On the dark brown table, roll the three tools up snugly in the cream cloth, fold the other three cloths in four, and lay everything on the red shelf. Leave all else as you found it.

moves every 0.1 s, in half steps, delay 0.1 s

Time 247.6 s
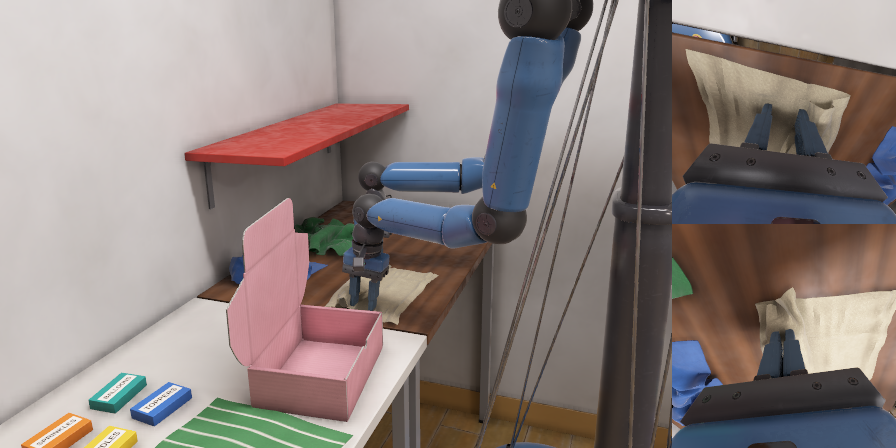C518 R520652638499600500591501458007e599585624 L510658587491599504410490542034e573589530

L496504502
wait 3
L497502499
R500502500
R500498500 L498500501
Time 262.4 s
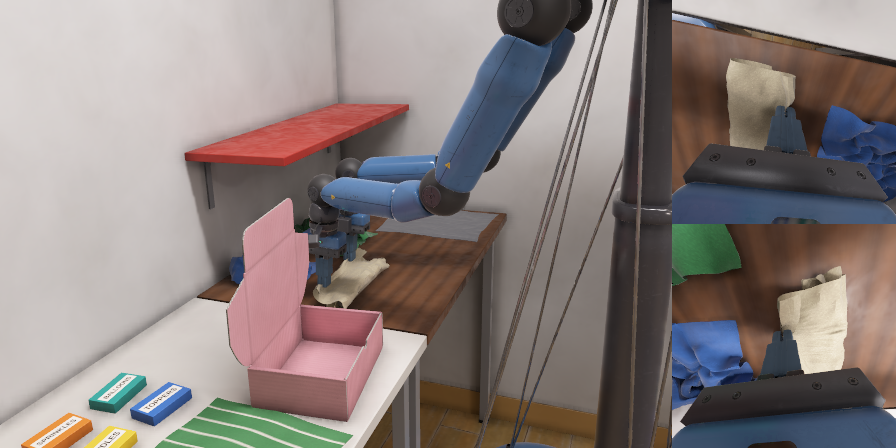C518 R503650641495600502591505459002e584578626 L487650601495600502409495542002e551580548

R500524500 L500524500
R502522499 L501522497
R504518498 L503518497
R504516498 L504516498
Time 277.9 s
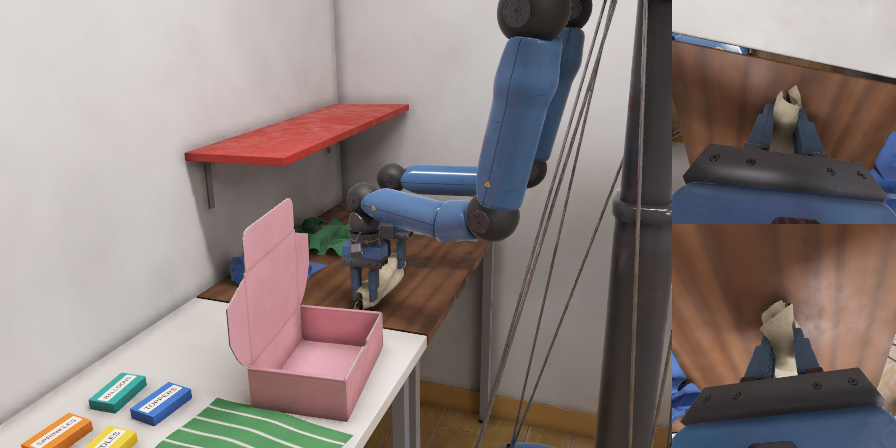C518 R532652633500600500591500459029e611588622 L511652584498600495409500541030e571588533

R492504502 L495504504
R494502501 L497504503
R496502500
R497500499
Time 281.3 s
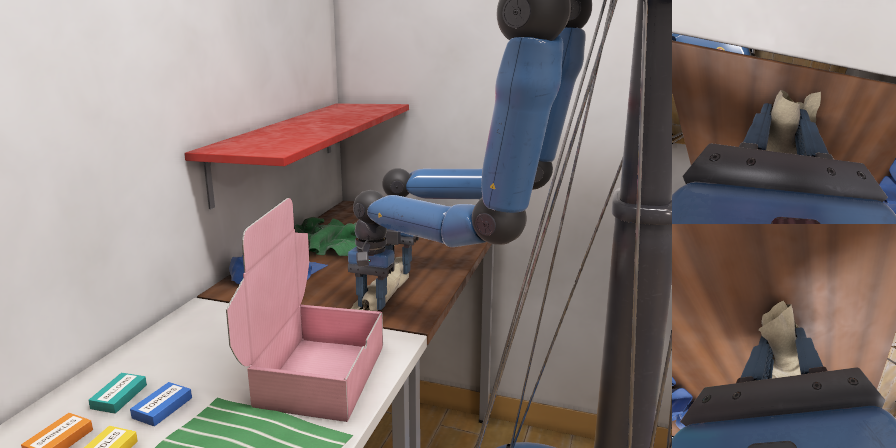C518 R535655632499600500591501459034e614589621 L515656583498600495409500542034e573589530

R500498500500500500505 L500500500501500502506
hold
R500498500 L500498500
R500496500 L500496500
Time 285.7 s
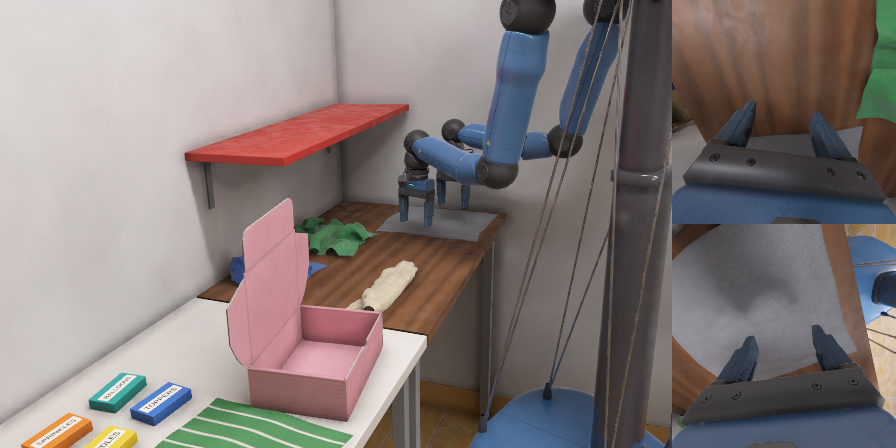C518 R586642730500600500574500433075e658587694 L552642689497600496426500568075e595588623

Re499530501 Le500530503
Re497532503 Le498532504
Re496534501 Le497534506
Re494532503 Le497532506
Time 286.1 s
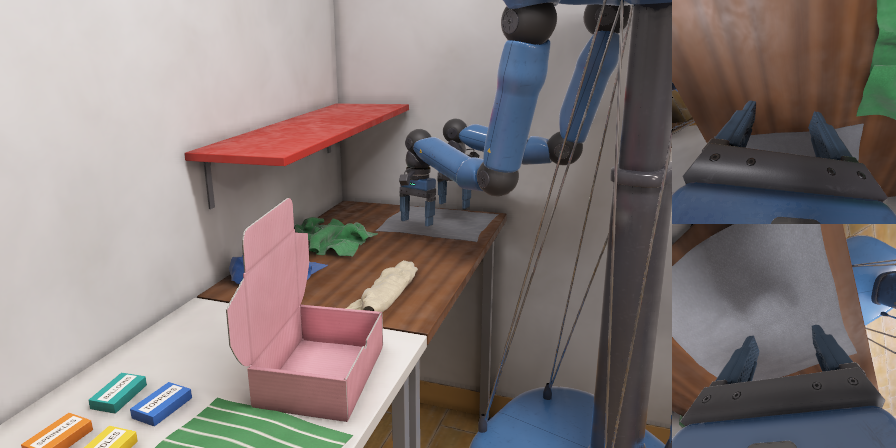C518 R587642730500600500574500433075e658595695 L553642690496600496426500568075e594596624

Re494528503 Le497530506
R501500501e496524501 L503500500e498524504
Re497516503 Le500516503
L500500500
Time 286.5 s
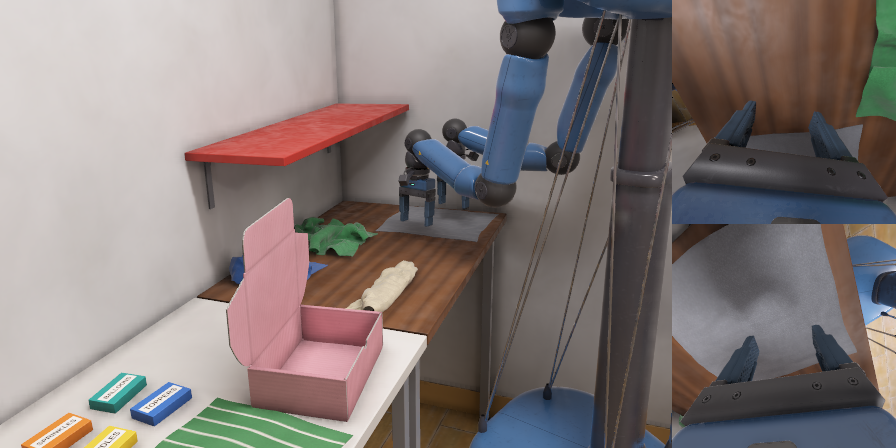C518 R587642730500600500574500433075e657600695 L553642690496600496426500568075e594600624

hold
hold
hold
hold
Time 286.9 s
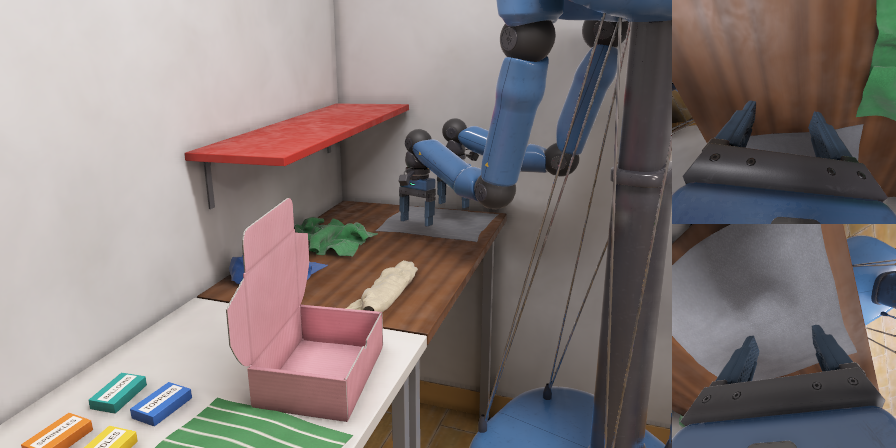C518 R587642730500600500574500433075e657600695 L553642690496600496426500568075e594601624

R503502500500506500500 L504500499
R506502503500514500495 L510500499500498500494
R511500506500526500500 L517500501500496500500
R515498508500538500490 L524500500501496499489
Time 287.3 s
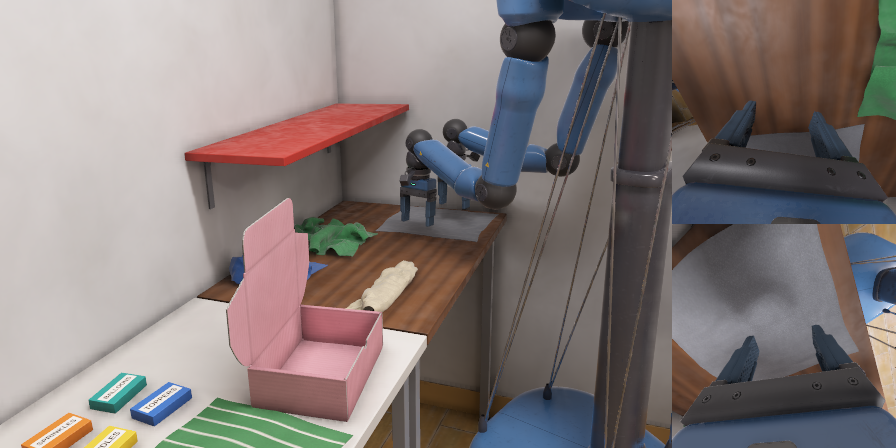C518 R588642731500600500570500429075e657601695 L554642690496600496426500567075e594601624

R518500511500548500500 L530500500501496499500
R521500511500554500495 L533500500501494499492
R521500511500556500500 L534502501501494499500
R522500512500556500495 L534502501501494499495
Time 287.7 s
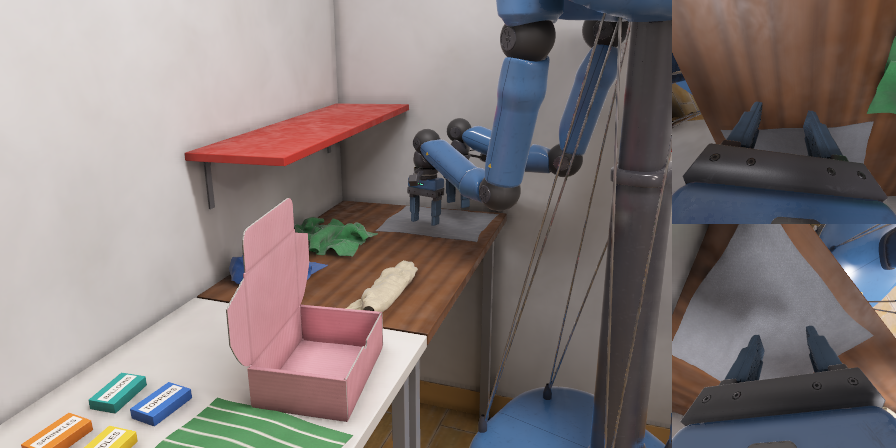C518 R592642733500600500536500407060e661601695 L561642690497600497423500564059e597602621

R522502512500556500500 L532500503501494499500
R521502511500556500495 L532502503501494499495
R521500511500556500500 L531502504501494499500
R521500511500556500496 L531502504501494499494
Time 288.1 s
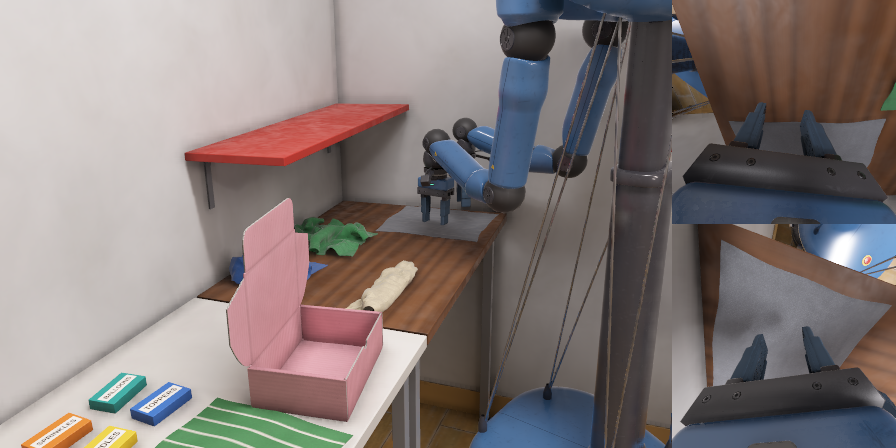C518 R596642735500600500499500400051e663602694 L567642691498600498421500561049e598602620

R521502511500556500500 L531502504501494499500
R521502511500556500496 L531502504501494499495
R521502508500556500500 L529504505501492499500
R521502508501556499497 L531504507501494499497
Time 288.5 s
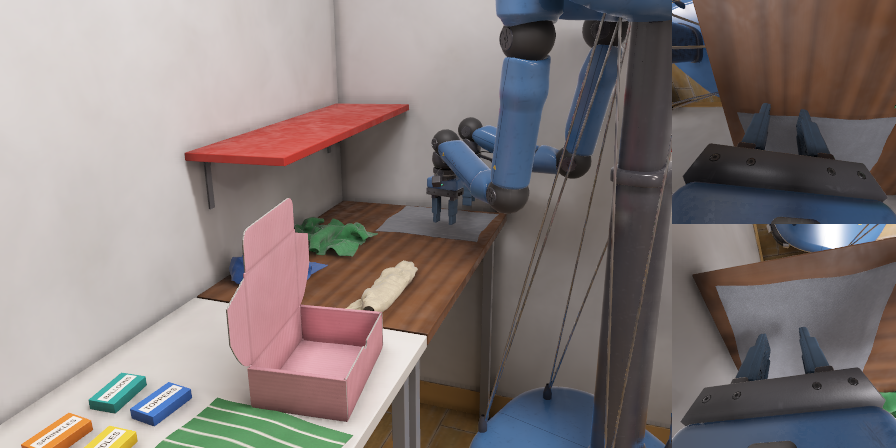C518 R601643738499600500452500412043e666602693 L575643692499600499417500556038e600602618

R519504509503556500500 L528504507501494499500
R519504509503556500496 L528504507501494499500
R521504508503556500500 L528508507500494500500
R521506508503556500496 L529510508500494500496
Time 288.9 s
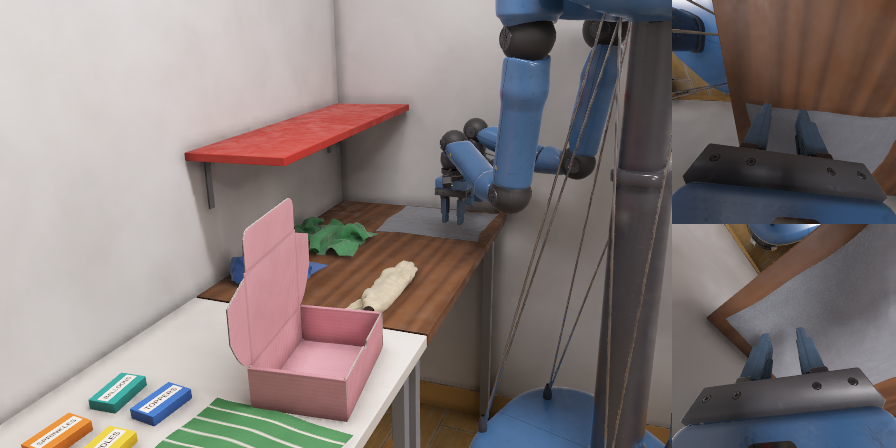C518 R606643740500600502420501440036e669603692 L582644694500600500415500552035e601603618

R521508508503556500500 L528510510500494500500
R519508509503556500497 L527512508500494500500
R522508509503556500500 L528514510501494499500
R524510511503556500500 L528516510500494497496
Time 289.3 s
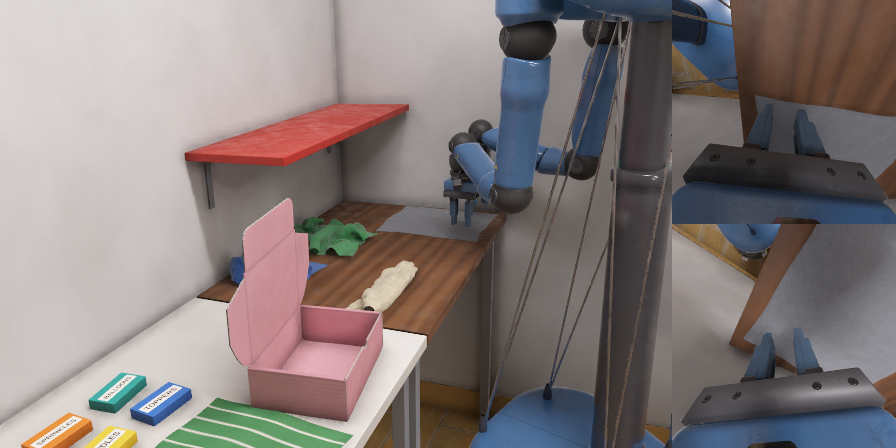C518 R610645742501600504402502480029e671603690 L588647696499600500412500548031e602603618

R525516512503556500500 L526516511500494500500
R526522514504556502497 L525516512500494500500
R525524512504550502500 L522516509500494500500
R522524509503542503500 L519514509500494500497
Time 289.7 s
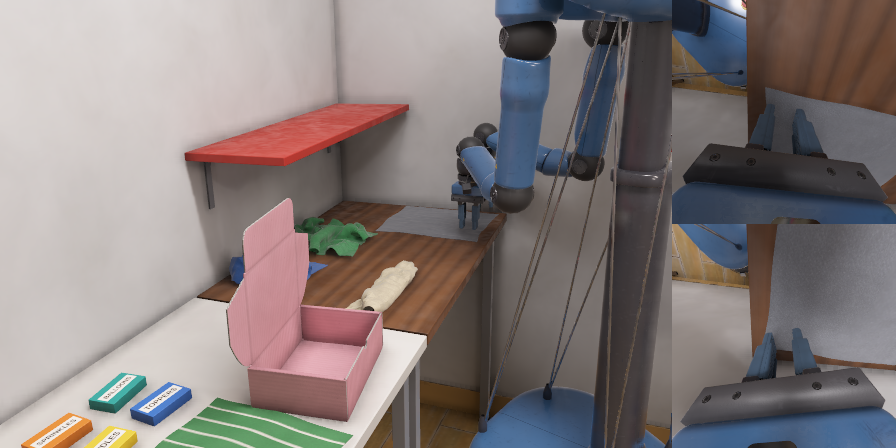C518 R615649745502600505402501518026e673603689 L593650698500600500410500544027e603602619

R515518508501530501500 L514508506
R510510505500518500500 L508504503
R506504503
hold
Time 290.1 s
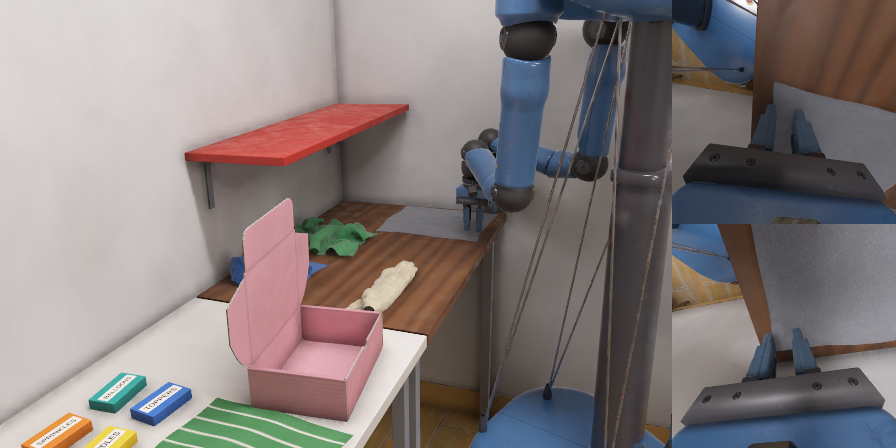C518 R619653746503600506409500541026e675603688 L596653699500600499409500542024e603602620

hold
L500500500
hold
R500502500 L500504497
R501508501499500501500 L497506494
R503512500497500503500 L498512491
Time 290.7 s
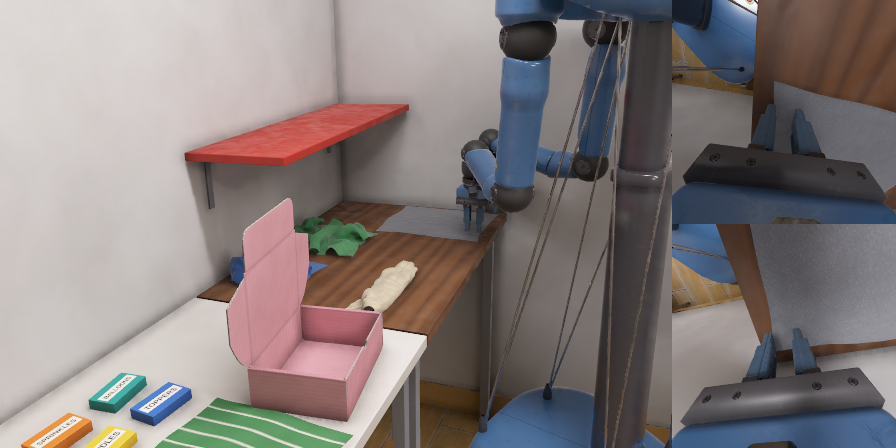C518 R619653746503600506409500541026e675603688 L596653699500600500409500542024e603602620

R503514500496500501500 L499516490
R503516500 L499516493
R500516500499500501500 L500516497
R500514500 L500514500
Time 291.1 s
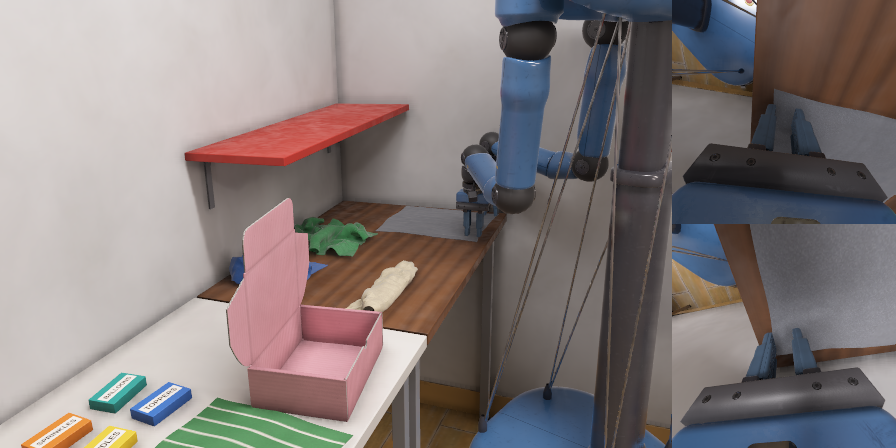C518 R620656747502600503409500542026e675603688 L596656697500600500409500542024e603603618

R500512500 L500512500
R500508500 L500508500
R500508500 L500508500
hold
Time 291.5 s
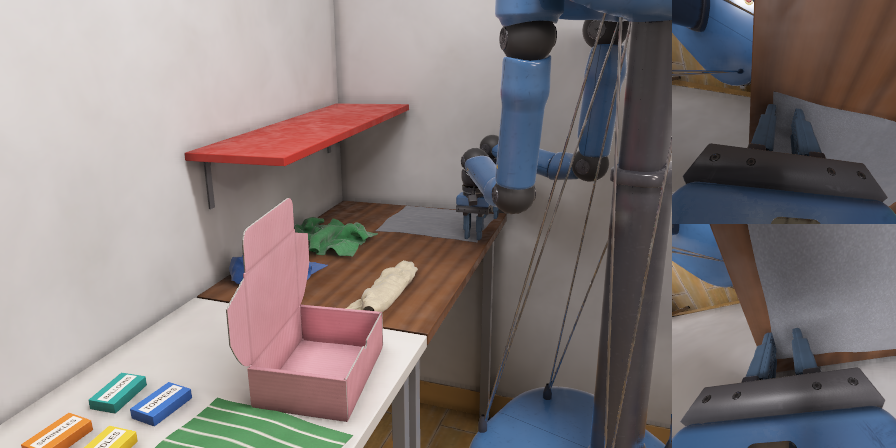C518 R620658747501600503409500542026e675603688 L596658697500600500409500542024e603602618

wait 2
R500508500500500500495 L500508500500500500496
L497508500
R497508500500500500490 L496508501500500500490
R496508501 L496508501
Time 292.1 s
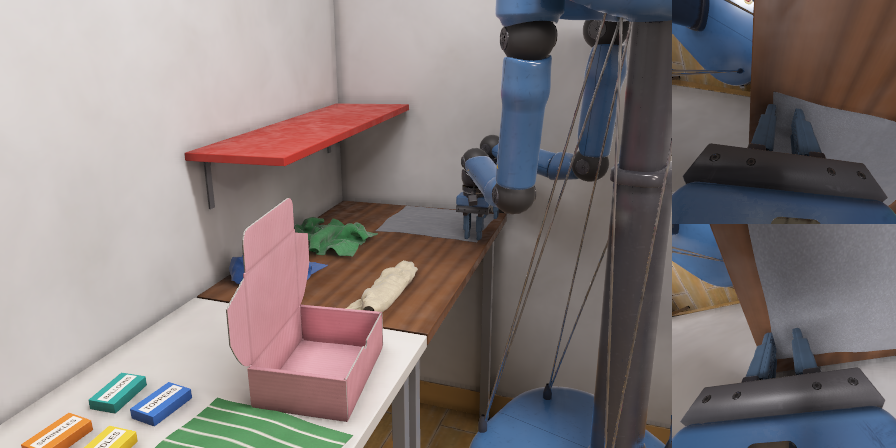C518 R620658747501600503409500542020e675603688 L596658697500600500409500542016e603603618

R494508503500500500495 L494508503499498499496
R493508504 L493508504
R493508504500500500494 L493508504500500500494
R491508505500500500494 L490508504500500500494
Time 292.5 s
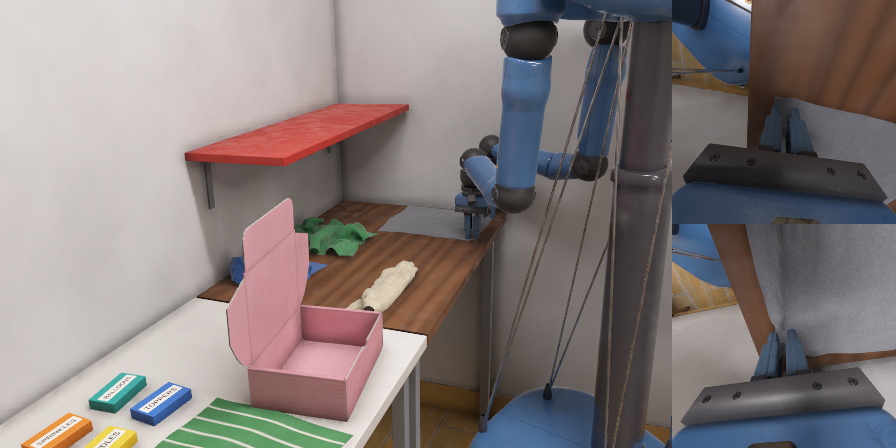C518 R619658747501600503409500542013e674603689 L595658698500600500409500541012e603602619

R491508505 L489508502
L491508502500500500495
R496508504
hold
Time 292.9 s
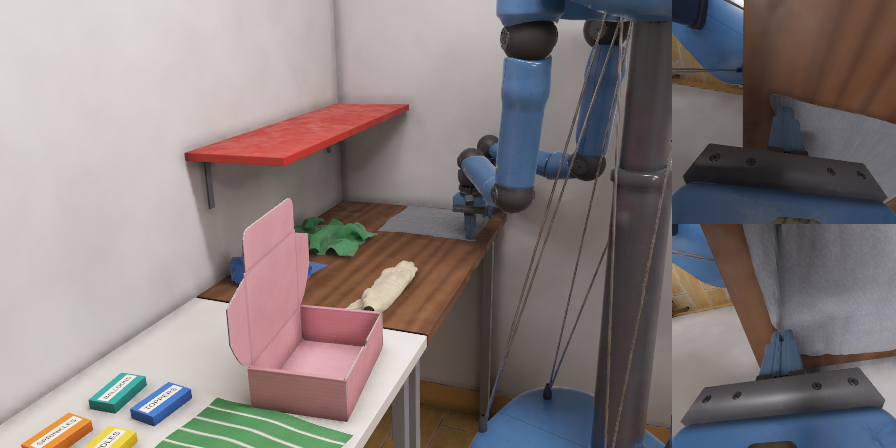C518 R618658747501600503409500542004e673603690 L594658698500600500409500542000e603602619

hold
hold
R499502501500500500500
hold
R499502501500500500495
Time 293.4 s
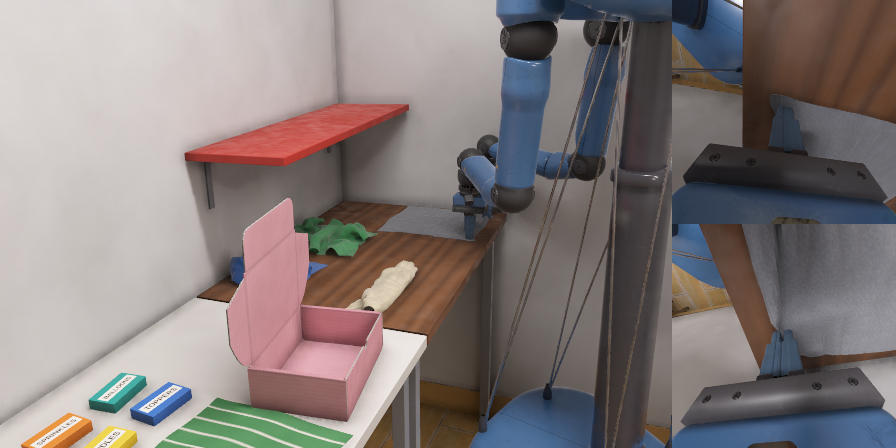C518 R618658747501600502409500541004e673603690 L593658698500600500409500542000e603602619

hold
R499500501
hold
hold
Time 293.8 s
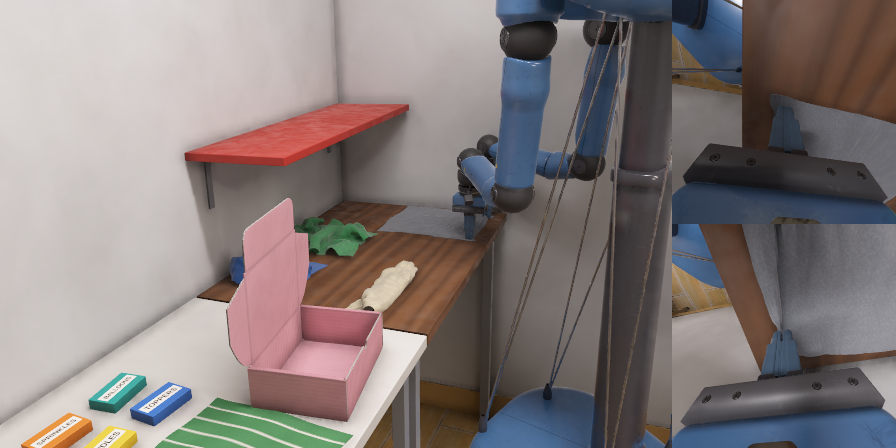C518 R617658747501600502409500542002e673603690 L593658699500600500409500542000e603602619

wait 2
R500500500500500500510 L499502499
R500502500500500500508 L500496500499500501519
L500490500
R500500500 L499486501500500500532
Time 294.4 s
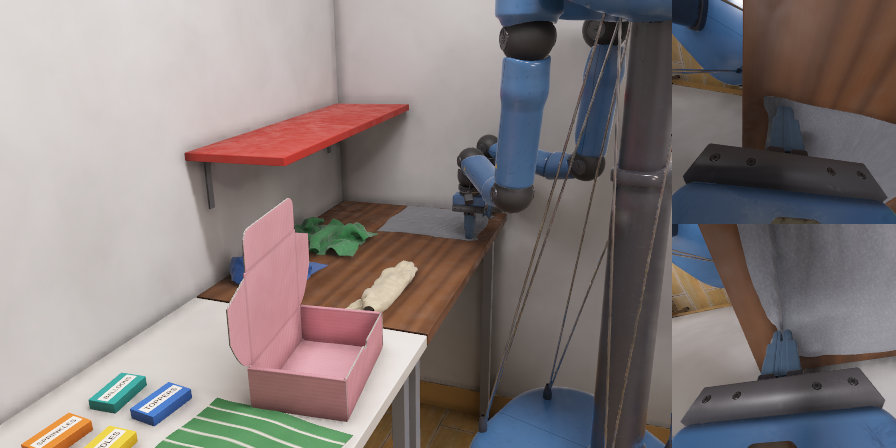C518 R617658748501600502409500542007e673603690 L593658698500600499409500542000e603602619

L496488501
R500500500500500500497 L494490503
L497492503
R500500500500500500507 L499496501
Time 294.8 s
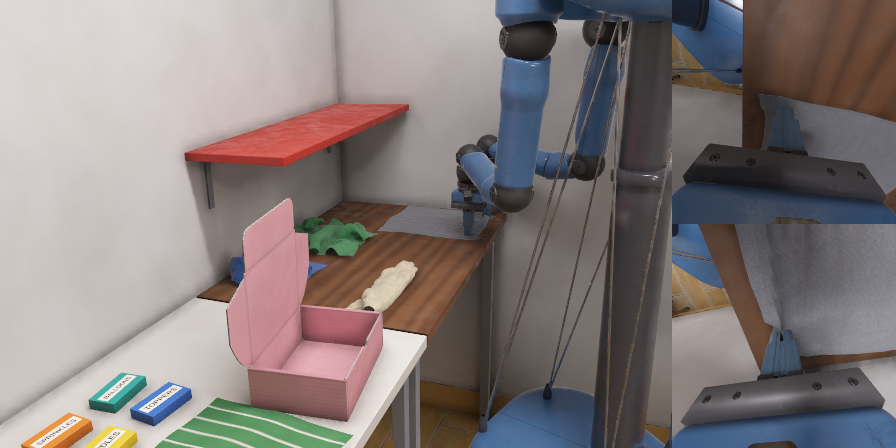C518 R617658748501600502409500542002e673603690 L592655699500600499409500542000e603602620

hold
hold
hold
hold
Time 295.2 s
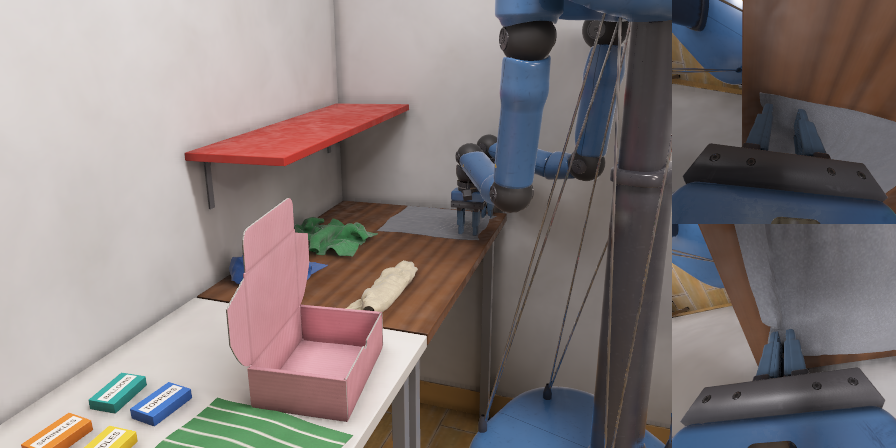C518 R617658748501600502409500542009e673603690 L592655699500600499409500542032e602602620

hold
hold
R501508501500500500495
R501514501501500499500
R501514501
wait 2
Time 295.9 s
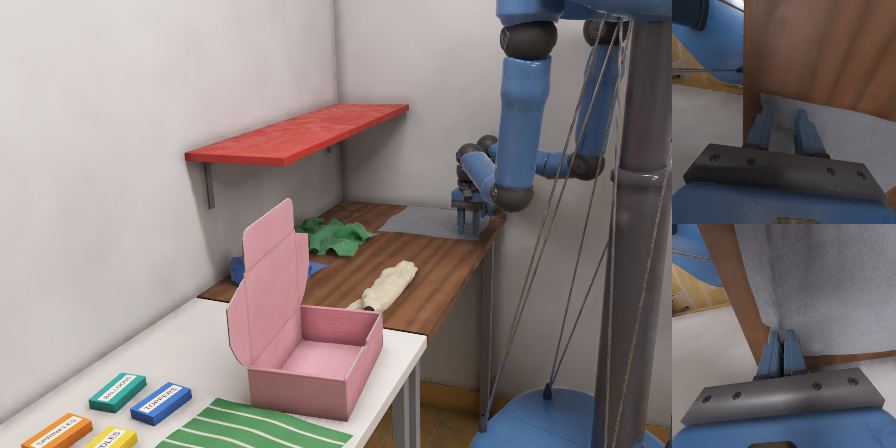C518 R617658748501600503409500542007e673603690 L593655698500600500409500542032e602602620

hold
hold
hold
R500510500 L504502502
R500506500 L510504502
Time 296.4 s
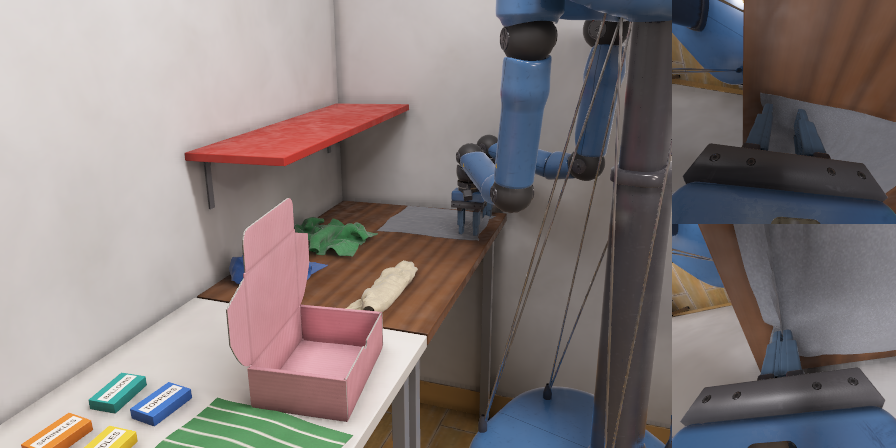C518 R617658748501600502409500542002e673603690 L593655699500600500409500542032e603602620

L510508502
L508510500499500499500
L507512499
L503512500
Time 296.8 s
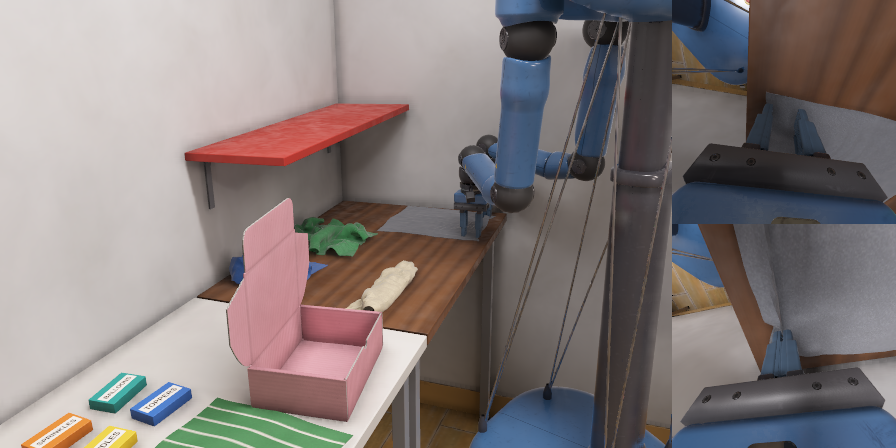C518 R617658748501600503409500542002e673603690 L595657699500600499409501542032e603602620

L500510500
L499508501
hold
L499506501
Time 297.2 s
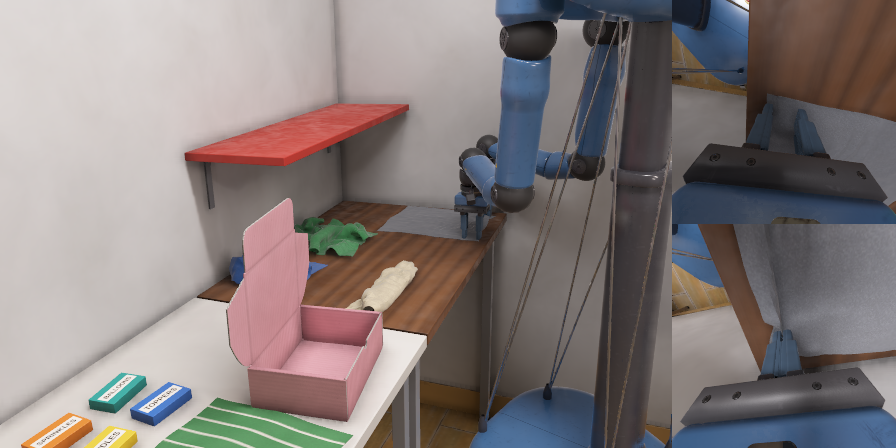C518 R617658748501600503409500542002e673603690 L595658699500600499409501542032e603602620

hold
L499506501501500499496
hold
hold
hold
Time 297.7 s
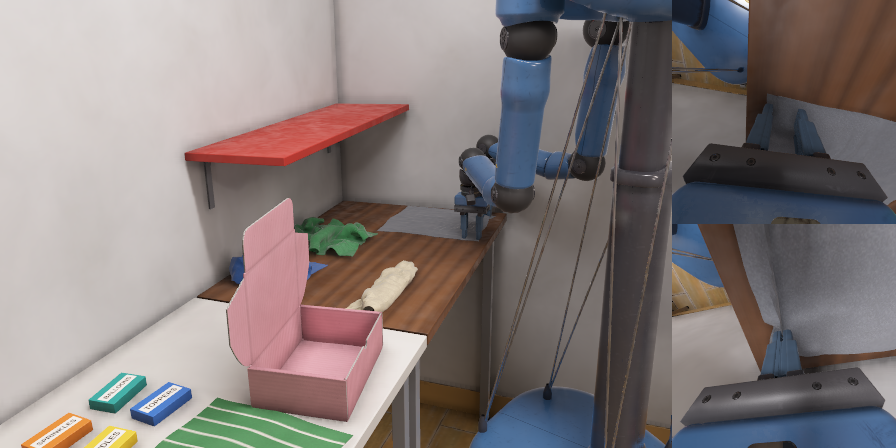C518 R617658748501600503409500542002e673603690 L595658699501600500409501542028e603602619

L500506500500500500496
hold
hold
L500508500499500499495
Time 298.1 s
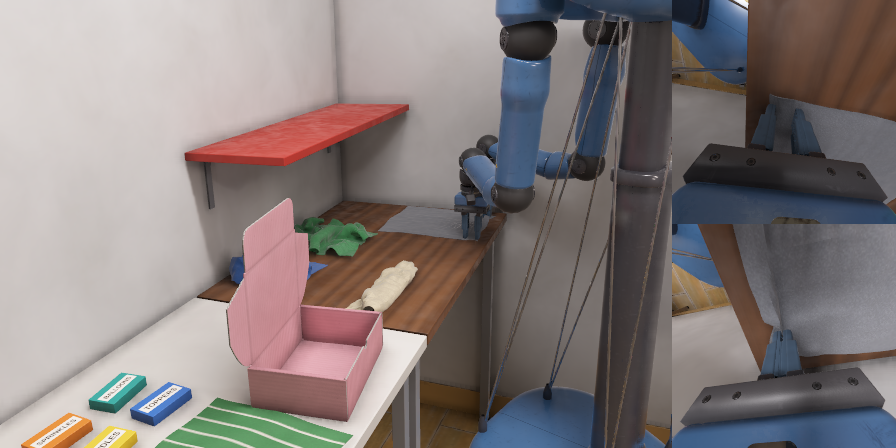C518 R617658748501600503409500542002e673603690 L595658699500600500409500542025e603602619

hold
L499506499500500500495
hold
hold
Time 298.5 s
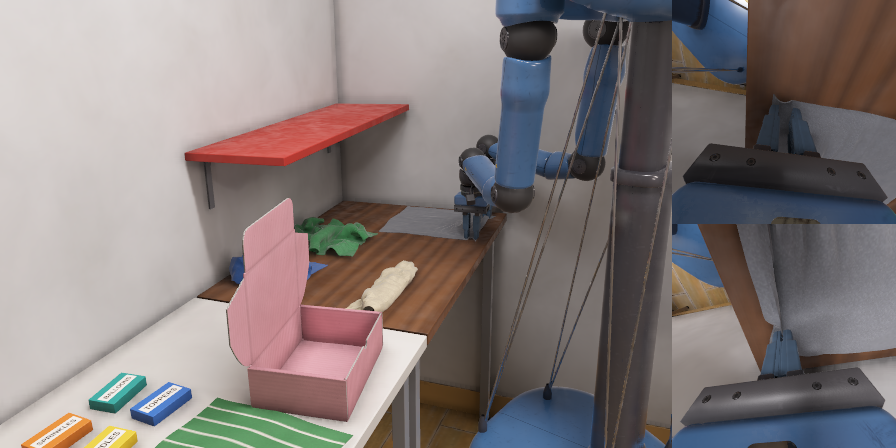C518 R617658748501600503409500542002e673603690 L595658699500600500409500542017e603602619

L500508497499500499495
hold
L499506499
hold
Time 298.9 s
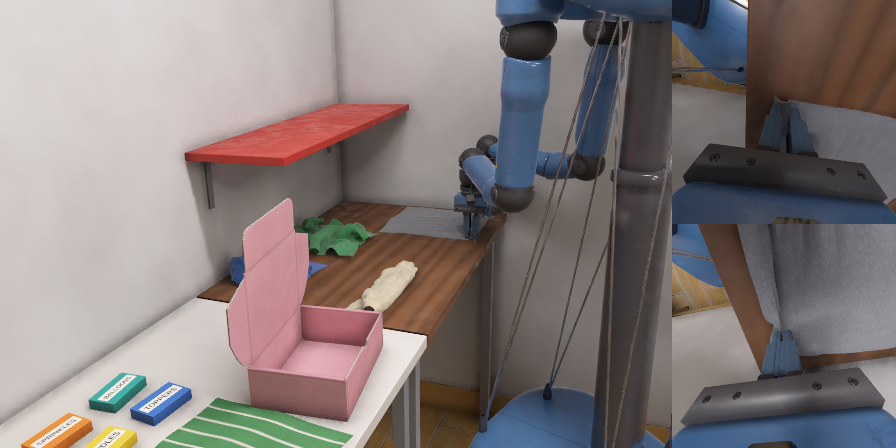C518 R617658748501600503409500542002e673603690 L595658699501600500409501542013e603602619

hold
L500506497500500500493
L500506497500500500493
hold
hold
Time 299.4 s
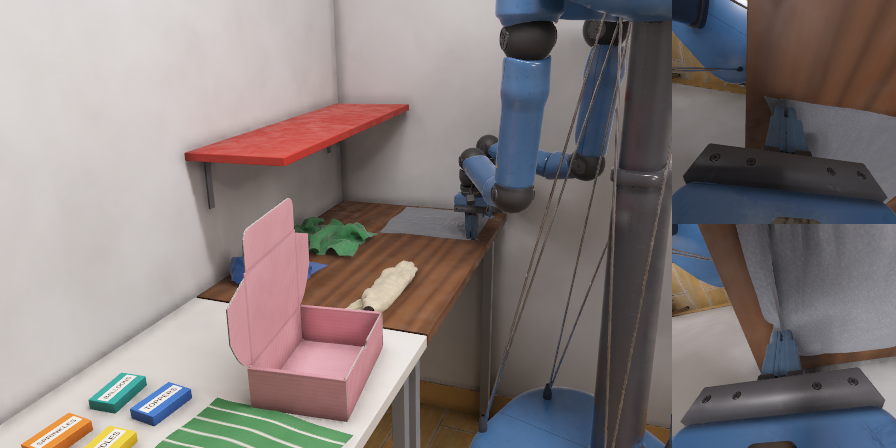C518 R617658748501600503409500542002e673603690 L595658699501600500409500542004e603602619

L500508497497500500500
hold
hold
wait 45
L499500501500500500500
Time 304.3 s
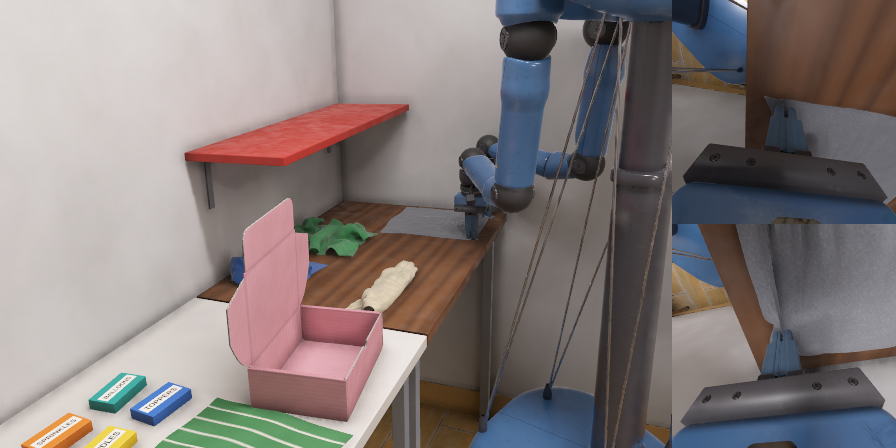C518 R617658748501600503409500542002e673603690 L595658699500600500409501542004e603602620

hold
L500502500500500500495
hold
hold
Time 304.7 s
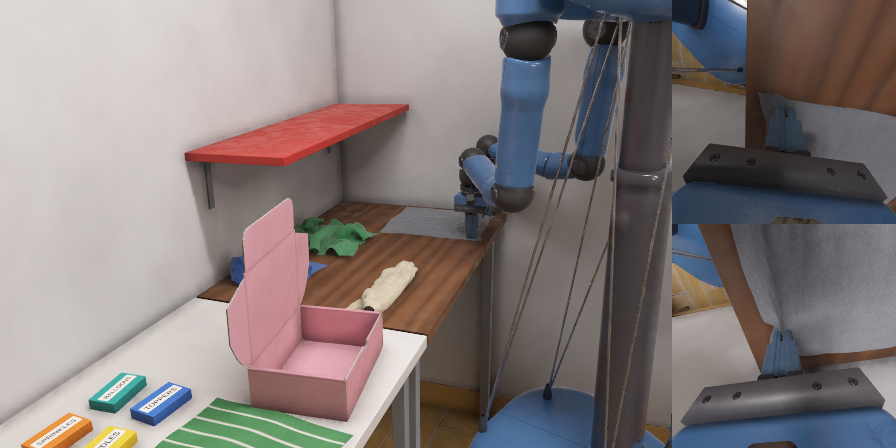C518 R617658748501600503409500542002e673603690 L595658699500600500409500542002e603602619

hold
L499500501500500500509
hold
hold
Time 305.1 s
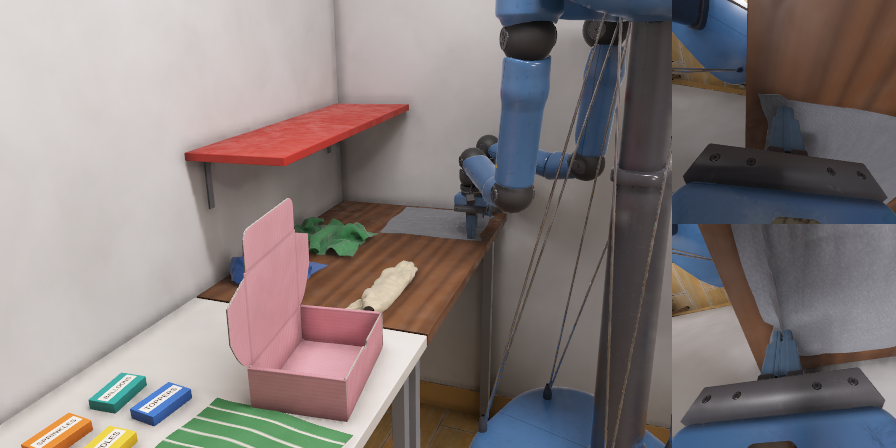C518 R617658748501600503409500542002e673603690 L595658699500600500409500542003e603602619

hold
L501500501500500500495
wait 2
L499502501
hold
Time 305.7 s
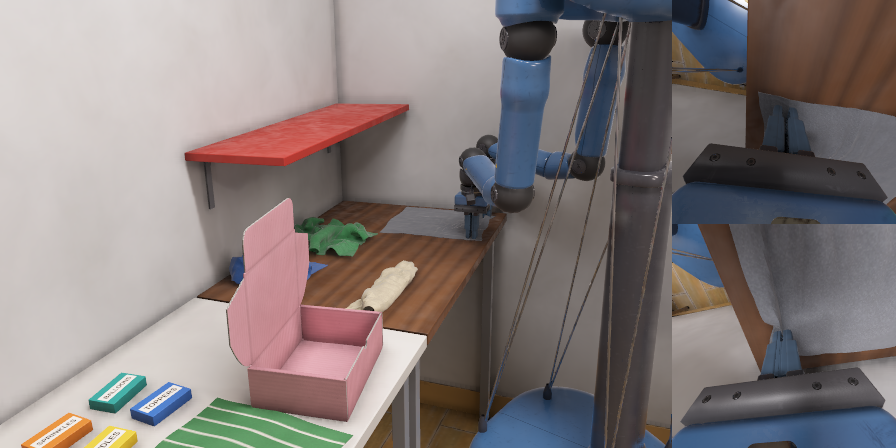C518 R617658748501600503409500542002e673603690 L595658699500600500409500542003e603602620

hold
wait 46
L500498500
L500494497500500500510
L500488500
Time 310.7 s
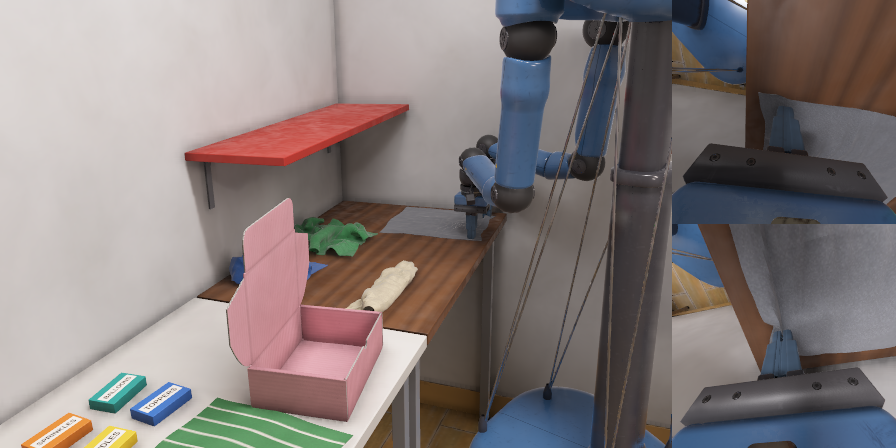C518 R617658748501600503409500542002e673603690 L595658699500600500409500542000e603602620

L498484504500500500530
L497488506
L495496507500500500540
L495504507500500500536
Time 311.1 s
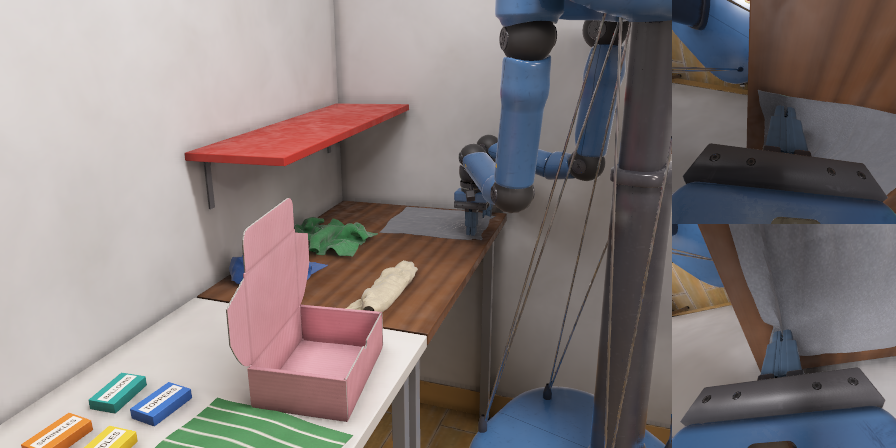C518 R617658748501600503409500542002e673603690 L595655699500600500409500542017e603602620

L494508505
L497510503
L499512501
L500512500
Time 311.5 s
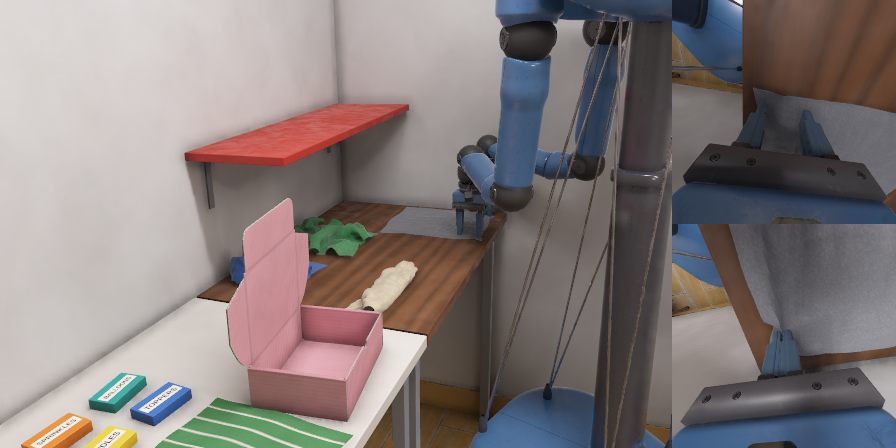C518 R617658748501600503409500542002e673603690 L594657700500600500409500542046e603602621

L500510500
L500508500
hold
hold
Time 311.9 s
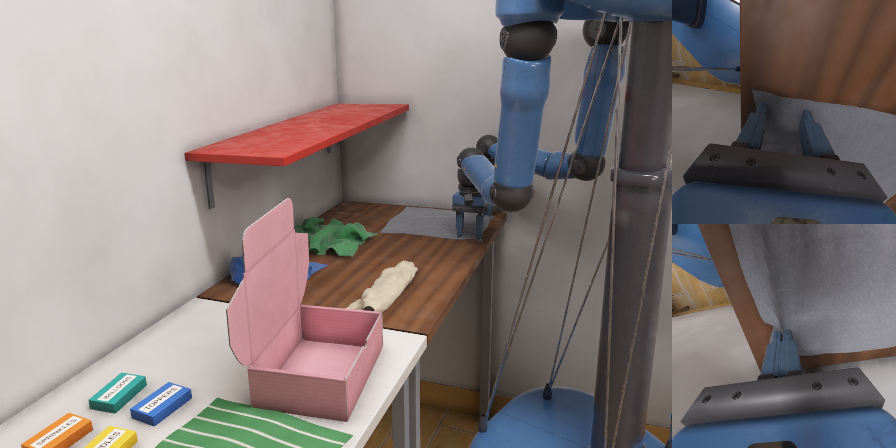C518 R617658748501600503409500542002e673603690 L594658700500600500409500542046e603602621

L500506500499500501495
hold
L500506500500500500495
hold
hold
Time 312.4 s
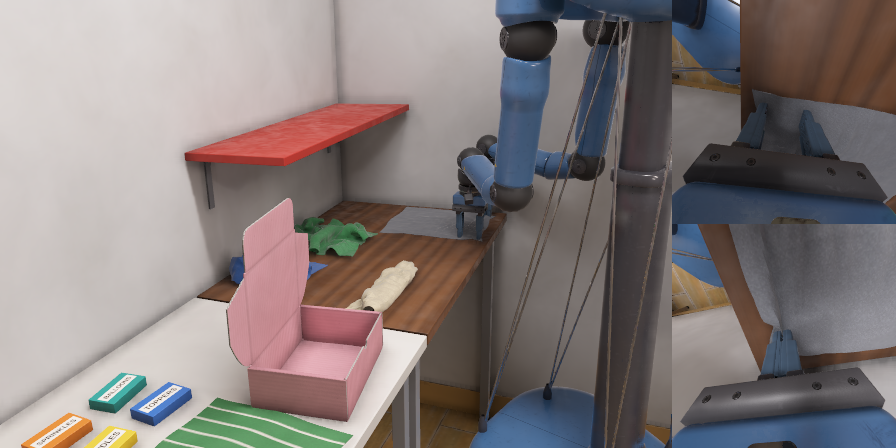C518 R617658748501600503409500542002e673603690 L594658700500600500409500542046e603602621

hold
L500506500500498500494
hold
hold
